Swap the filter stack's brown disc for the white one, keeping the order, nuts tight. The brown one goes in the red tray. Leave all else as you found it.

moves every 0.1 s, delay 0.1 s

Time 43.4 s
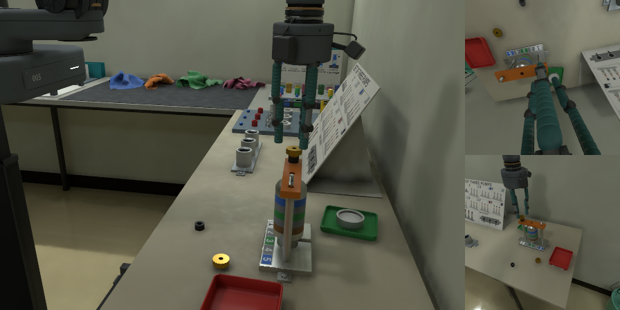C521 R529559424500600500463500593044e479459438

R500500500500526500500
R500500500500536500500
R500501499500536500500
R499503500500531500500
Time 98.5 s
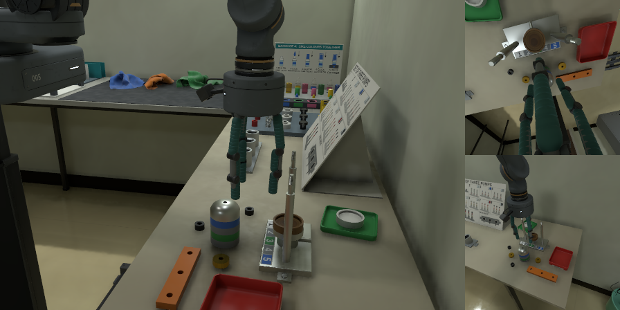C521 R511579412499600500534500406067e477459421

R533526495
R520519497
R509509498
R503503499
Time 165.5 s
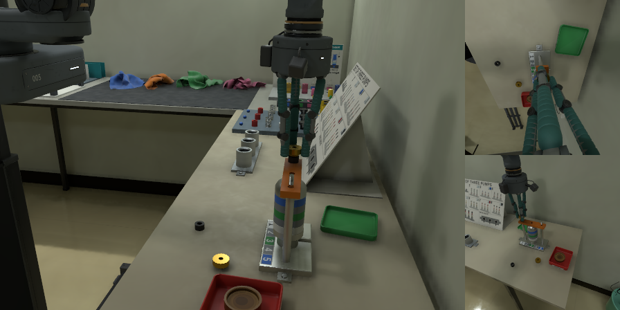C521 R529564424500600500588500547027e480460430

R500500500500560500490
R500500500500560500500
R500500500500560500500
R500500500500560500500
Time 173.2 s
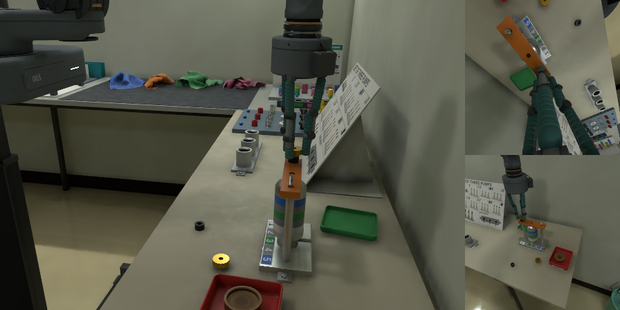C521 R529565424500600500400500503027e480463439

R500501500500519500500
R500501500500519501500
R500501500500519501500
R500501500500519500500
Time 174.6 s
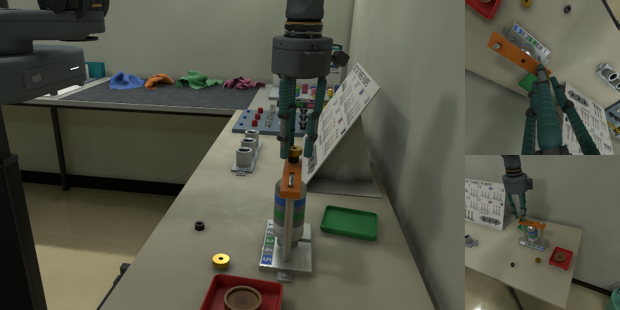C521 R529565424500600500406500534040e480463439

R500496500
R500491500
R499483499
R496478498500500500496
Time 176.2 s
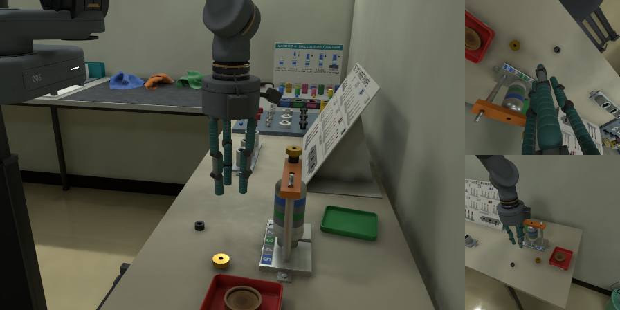C521 R497583420500600500406500534036e471460434

R474535513
R480529511
R486520508
R492512505
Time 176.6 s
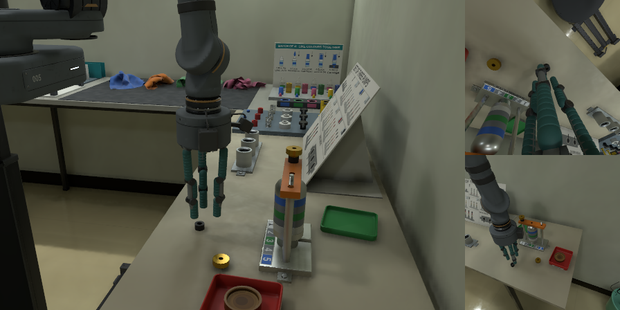C521 R486598425500600500406500534036e473469433

R496506502
R499502501
hold
hold
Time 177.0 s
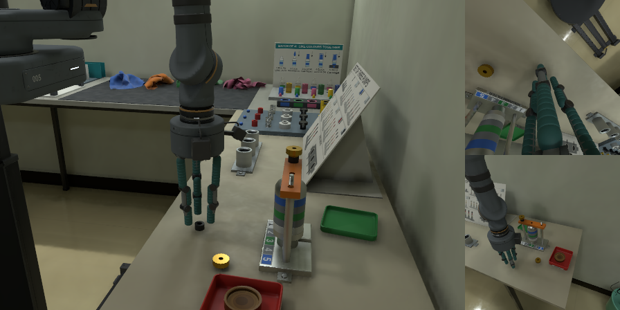C521 R484602427500600500406500534036e473471433

hold
R500506499
R500512499
R500513500
R500510500
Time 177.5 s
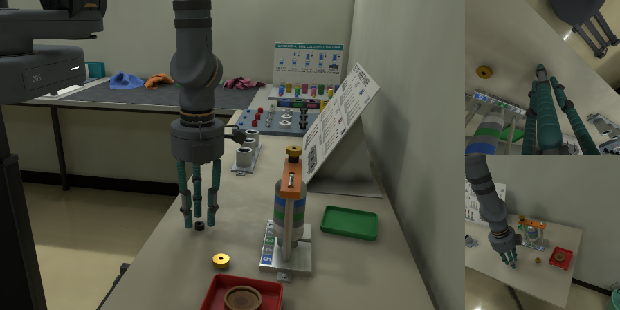C521 R484604426500600500406500534036e474474432

R500505500
hold
hold
R500501500500500500478
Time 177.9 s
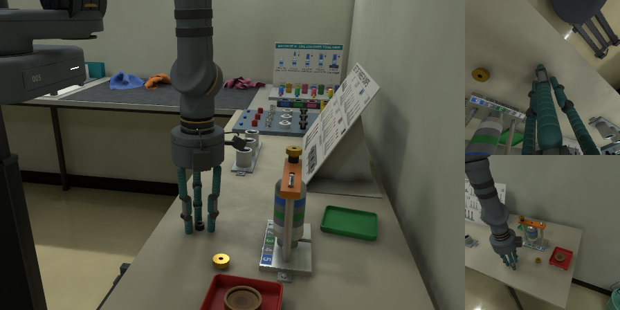C521 R484607426500600500406500534036e475476432

hold
hold
Re493502507
R499500500
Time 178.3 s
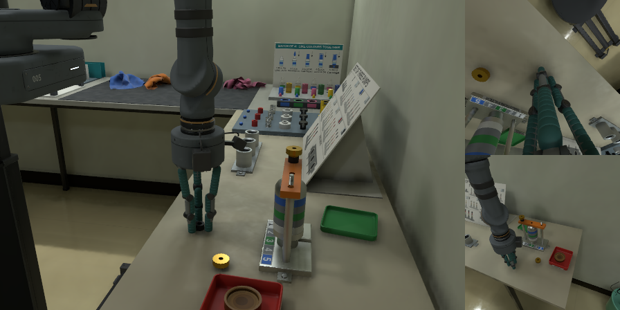C521 R484607426500600500406500534020e475476432

hold
hold
R501500499500500500494
R500500500
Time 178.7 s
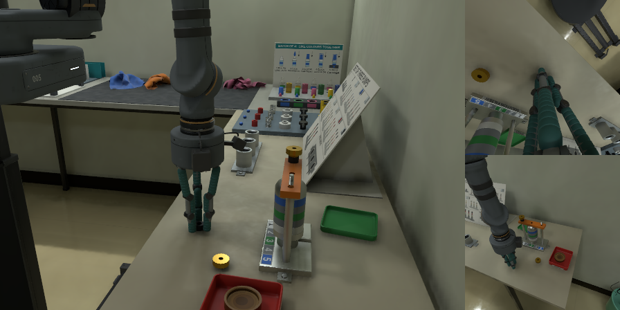C521 R484607426500600500406500534018e473477433

hold
hold
hold
hold
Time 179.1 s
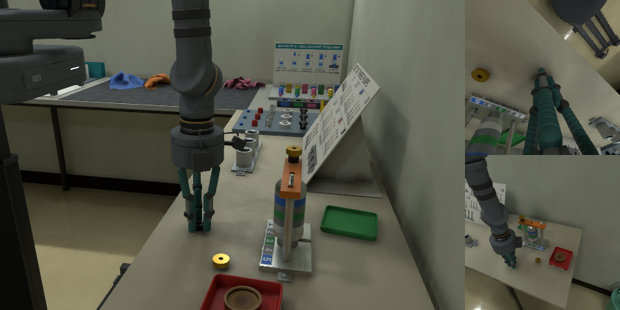C521 R484607426500600500406500534018e473477433

hold
R500496500
R501491500
R502483498500499500500
R505476496500498500500
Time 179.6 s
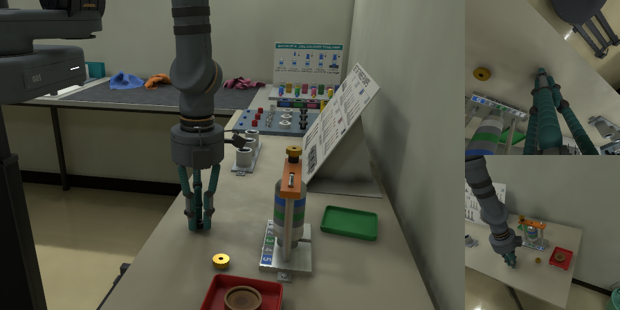C521 R484605426500600500406500534018e472475434

R512470491500496500500
R518467487500494501500
R525466481500491501500
R530466477501489500500
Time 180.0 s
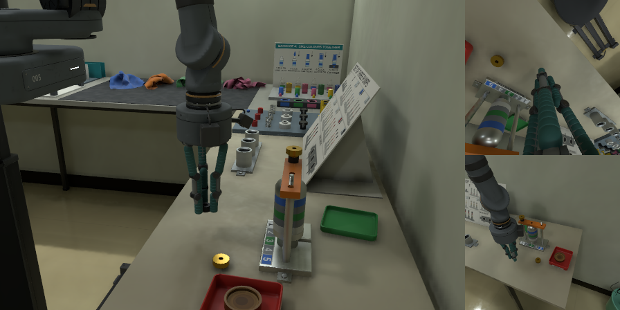C521 R488593423500600499404500528018e470465435

R534465475501487500500
R535465474500487500500
R535465474500487500500
R535466474500487499500
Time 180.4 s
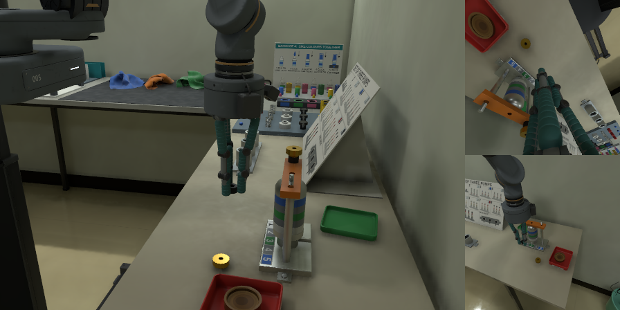C521 R502578413499600500401499511018e471459432

R535467474500487499500
R533470475501488499500
R529478479501490500500
R524487482500491500500
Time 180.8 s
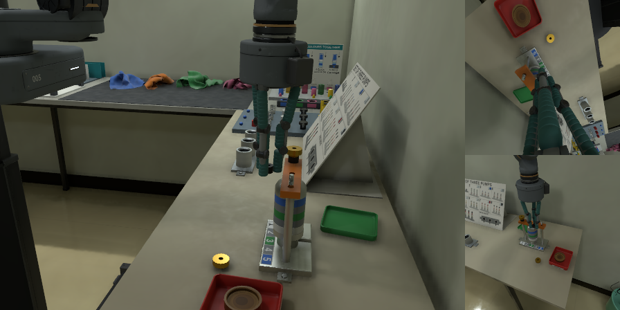C521 R516563402500600500400500492018e473459426

R517497488500494499500
R510504493500497499500
R504505497
hold
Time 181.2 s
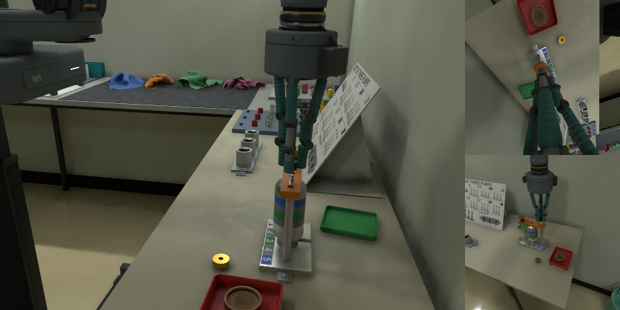C521 R524561396500600500401500483018e477463421

hold
hold
R500501500500499500500
R500502500
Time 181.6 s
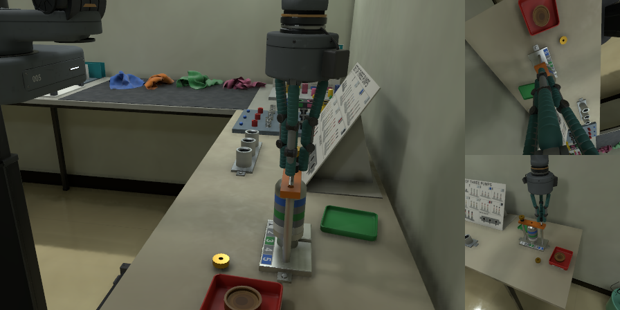C521 R524561396500600500402500483018e477464421

R500503500500500500500
R500504500
R500506500
R500506500
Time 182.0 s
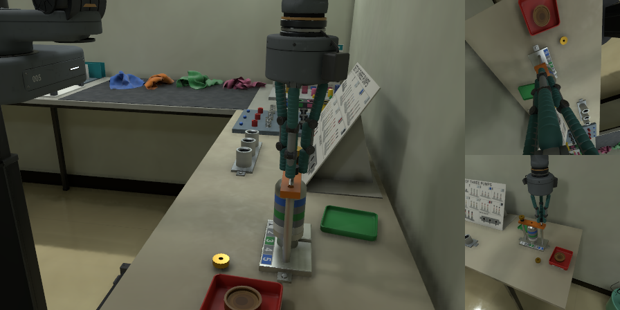C521 R524562396500600500402500482018e477464421

R500506500
R500506500
R500506500
R500505500
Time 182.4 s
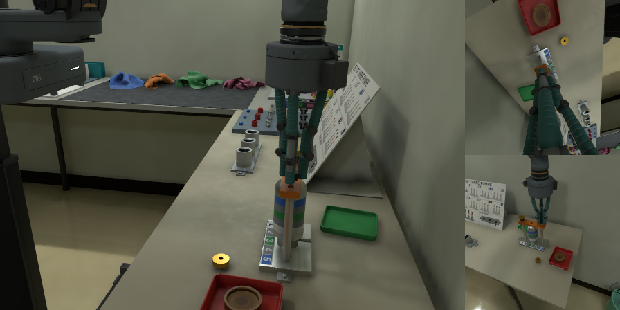C521 R524565396500600500402500482018e478465421

R500505500
R500506500
R500505500
hold
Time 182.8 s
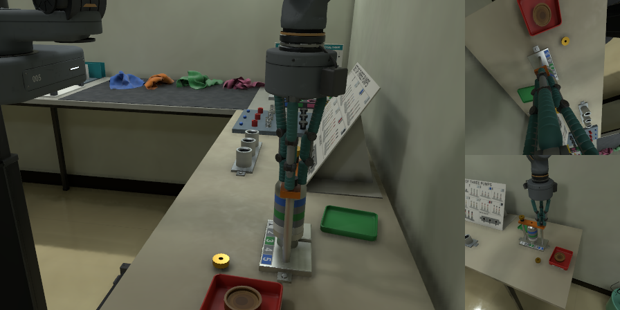C521 R524567396500600500402500482018e478467420

hold
hold
R500500500500500500512
hold
hold
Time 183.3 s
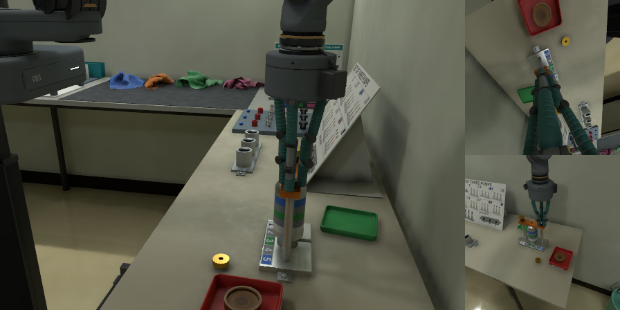C521 R524568396500600500402500482018e478467420

hold
hold
hold
R500497500
R500492500
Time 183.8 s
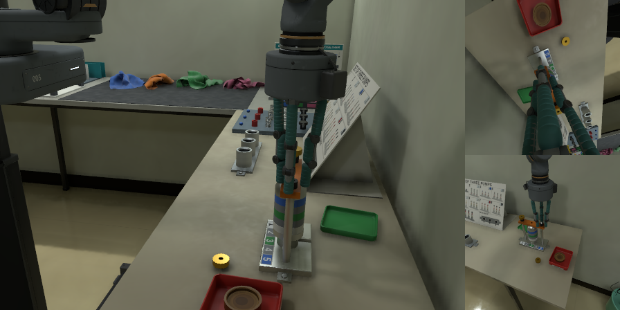C521 R524568396500600500402500482030e479467420

R500485499500499500500
R499478497500496500500
R495478490500488500514
R489485480500477500500
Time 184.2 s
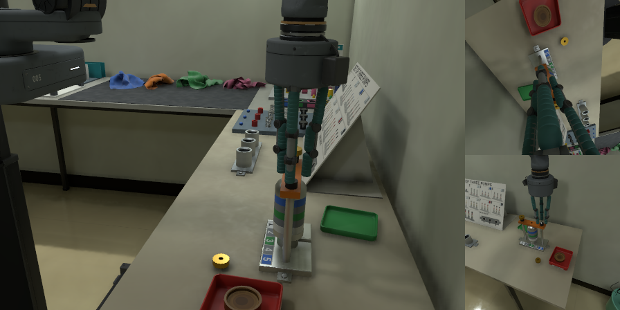C521 R524562396500600500402500479030e477464420

R484498473501466500500
R481513470501459500500
R479527474500456500500
R479536481500454500500
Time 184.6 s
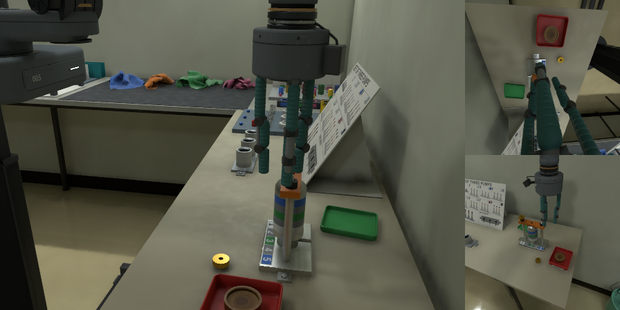C521 R518561385500600500421500438044e473461413

R479540491500454500500
R478542499500454500500
R478542508500455500500
R478542517500455500500
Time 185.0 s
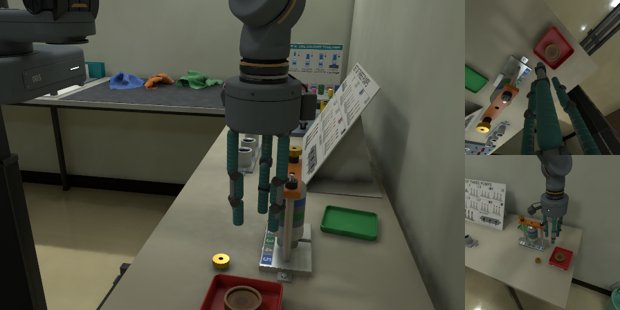C521 R508577380500600500478500402044e473465406

R480540525500455500500
R480537530500456500500
R482529528500463500500
R487519520500474499500
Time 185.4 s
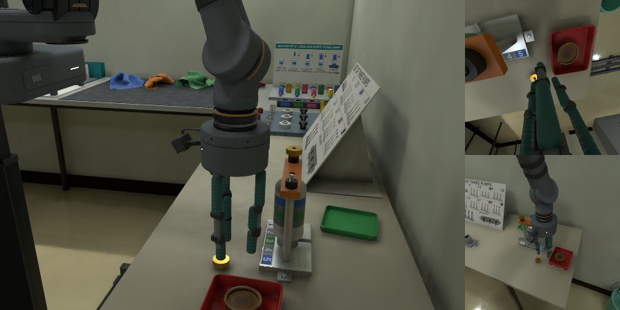C521 R500595390500600500543500410044e476471405

R493510511500485500500
R497504504
R500501501500499500500
hold
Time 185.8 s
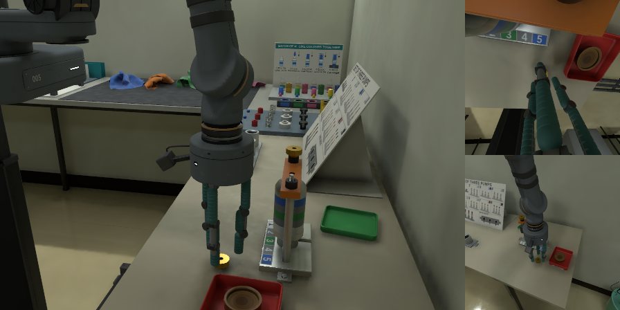C521 R496601396500600500565500424044e478473407

hold
R500506500
R500512500
R500514501
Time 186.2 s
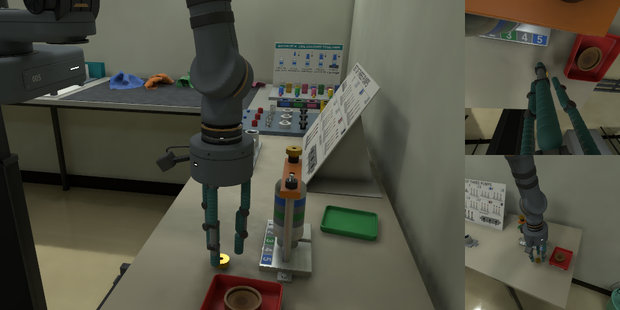C521 R496602396500600500565500424044e478474407

R500510500
R499505500
hold
R500501500
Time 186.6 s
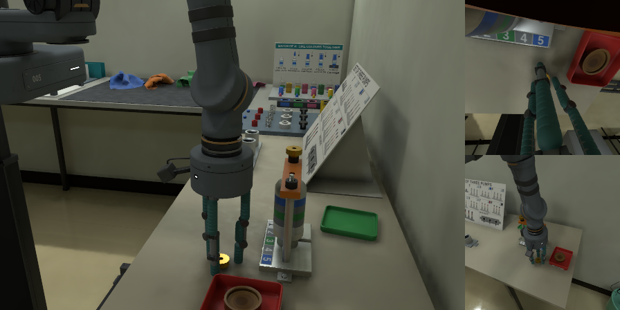C521 R496606396500600500565500424045e479477406

R500500500500500500476
R500500500
hold
hold
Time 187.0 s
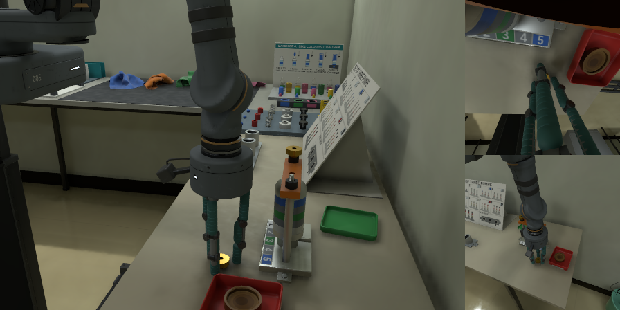C521 R496606396500600500565500424037e479477406

hold
hold
hold
hold
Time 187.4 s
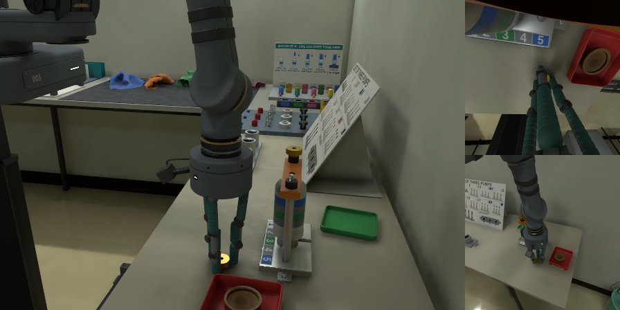C521 R496606396500600500565500424029e479477406

hold
hold
R500494500
R500487500
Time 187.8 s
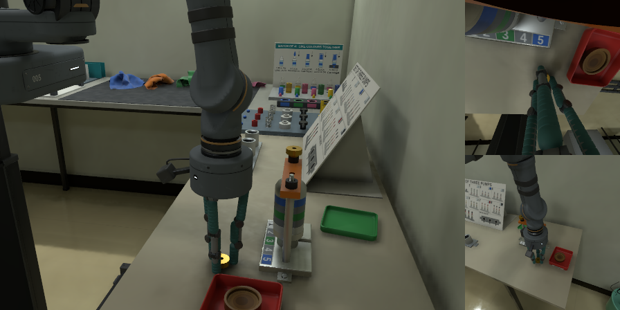C521 R496606396500600500565500424029e479477406

R500475500
R501465500
R501459500
R501457500500499501500
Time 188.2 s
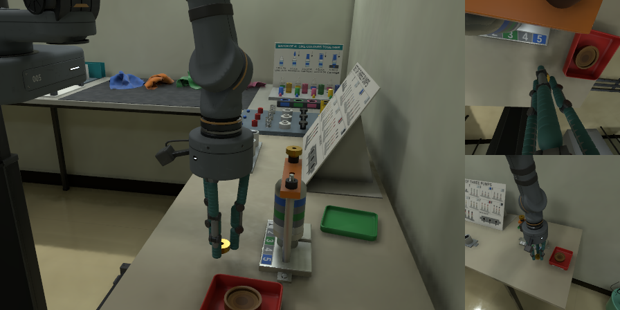C521 R496596396501600500565499424029e476469408

R505456500500494501500
R511456500501486500500
R521457500501472500500
R530458500500460500500
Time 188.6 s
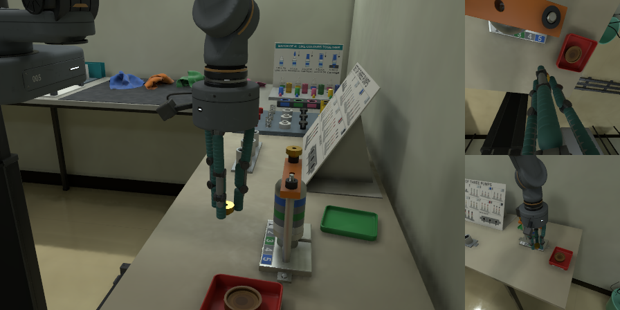C521 R498577396500600500572499431029e470455413

R536462500500454500500
R538468500500452500500
R538480500500451500500
R535492500500453500500
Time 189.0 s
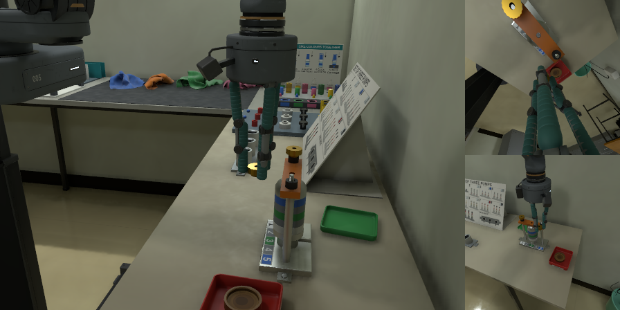C521 R509562396500600500598500478029e469452415

R528503500500464499500
R519508500501477499500
R509507500500488499500
hold
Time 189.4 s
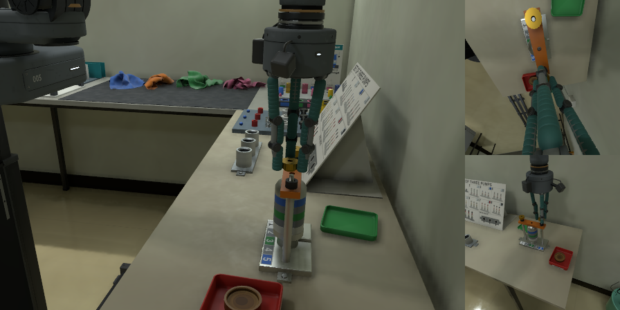C521 R523560396499600500592501539029e475460414

hold
hold
hold
R500501499
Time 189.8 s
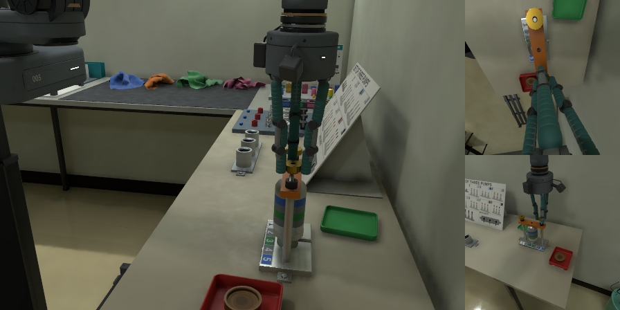C521 R524561396500600500590500543029e475460414

R500503500
R500504500
R500504500
R500504500
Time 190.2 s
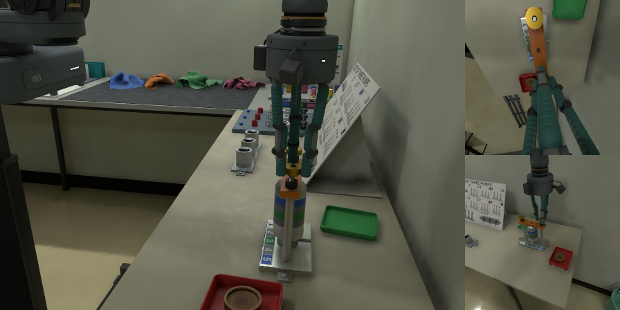C521 R524562396500600500590500543029e476461414

R500504500
hold
hold
R501501499500523500500
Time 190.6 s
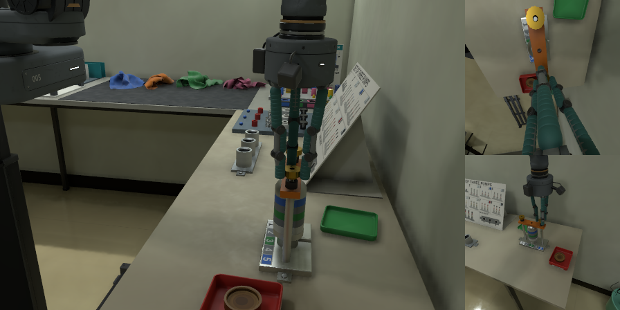C521 R524563396500600500590500543029e476461414

R501501499500547500500e503502506
R501501499500557500500
R501501499500557500500
R501501499500557500500
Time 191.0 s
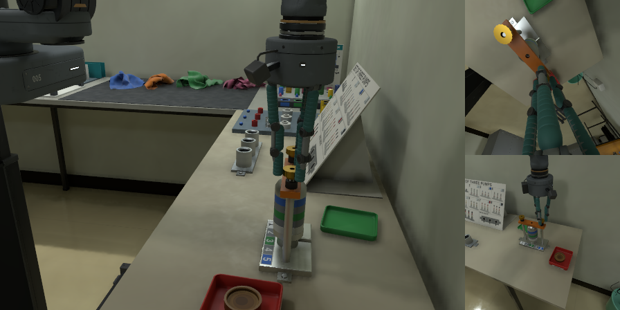C521 R524563396500600500598500480029e477461416

R501501499500558500500
R501501499500558500500
R501501499500558500500
R501501499500558500500
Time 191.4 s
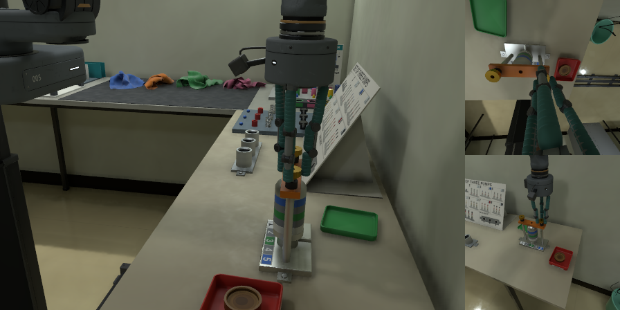C521 R524563396500600500550500413029e477462417

R501501499500558500500
R501501499500557500500
R501501499500557500500
R501501499500557500500
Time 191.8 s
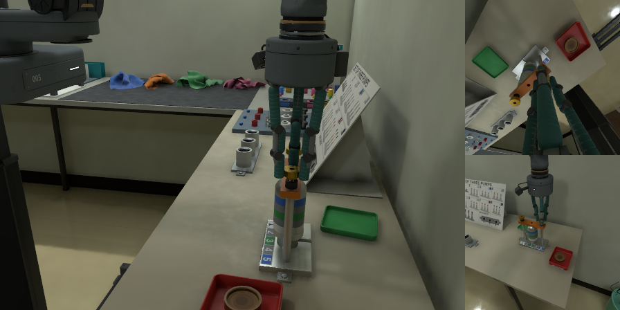C521 R524563396500600500468500405029e477463419

R501501499500557500500
R501501499500557500500
R501501499500557500500e500508506
R501501499500558500500
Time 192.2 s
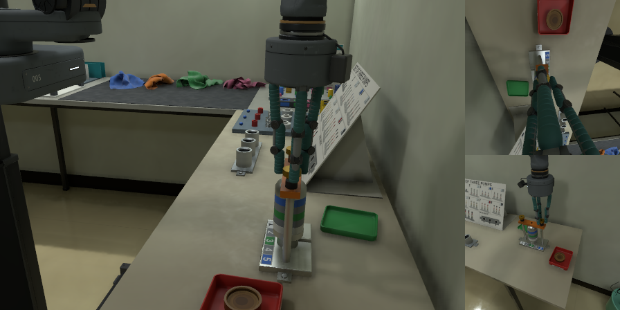C521 R524563396500600500408500461029e477464421

R501501500500558500500
R501501499500557500500
R501501499500557500500
R501502499500557501500
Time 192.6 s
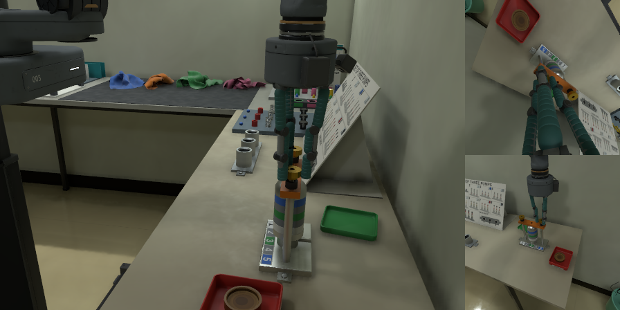C521 R524563396500600500410500543029e477467423

R501502500500557501500
R501502500500557500500
R501502500499557500500
R501502500499557501500
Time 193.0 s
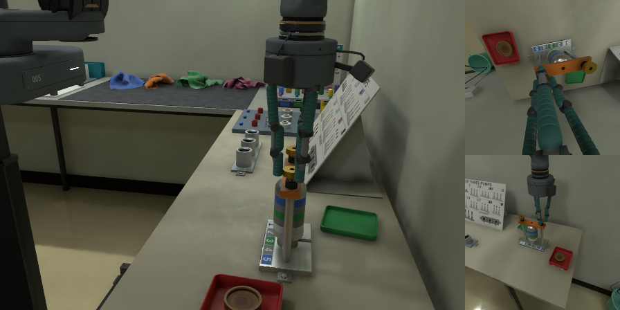C521 R524563396500600500473500596029e477470424

R501502499500553500510
R501502499500532500507
R501502500500506501500
R500500501500476501500
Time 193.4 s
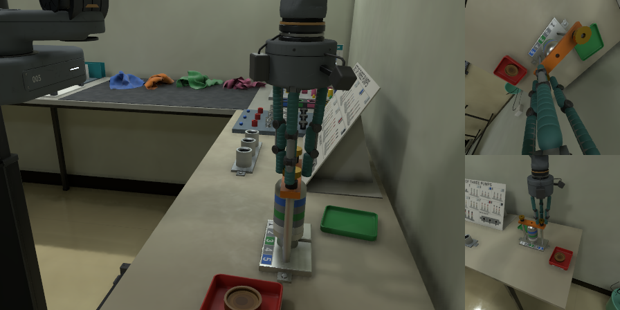C521 R524564396500600500531500595036e477472425

R500499500500452500500
R499499499500441499500
R500500500500440499500
R500500500500440500500
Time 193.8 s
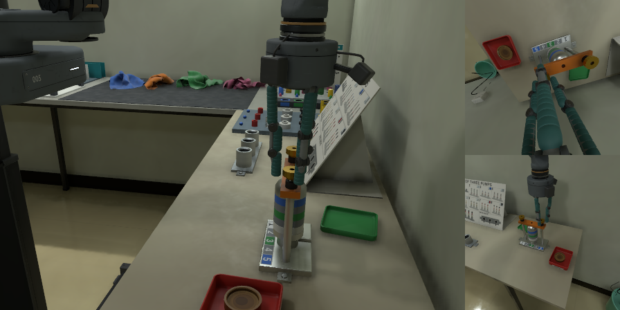C521 R524564396500600500464500593036e477470424

R500500500500440500500e501497498
R500500500500440500500
R500500500500440500500
R500500500501439500500
